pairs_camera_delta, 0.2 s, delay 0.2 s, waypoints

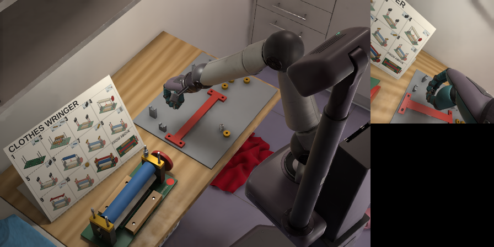R -36 -66 1776, 0 62 78, -72 -54 43, 6, tips 16 36 124, 24 56 125, 6 60 125, -10 43 55, -22 42 50. Base. Camera 1534, 0 -63 -78

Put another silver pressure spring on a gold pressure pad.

position x=-30 y=+67 z=-92 rotation rx=+0.0 ry=+1.3 rz=+1.4 grip=-6 thumb thumb_x=+0 thumb_y=+16 thumb_z=-5 index index_x=-2 index_y=-7 index_z=-3 middle middle_x=+0 middle_y=-11 middle_z=-5 ring ring_x=+0 ring_y=-1 ring_z=+0 little little_x=+1 little_y=-1 little_z=+1 | base forward=+0 left=+0 turn_left=+0.0
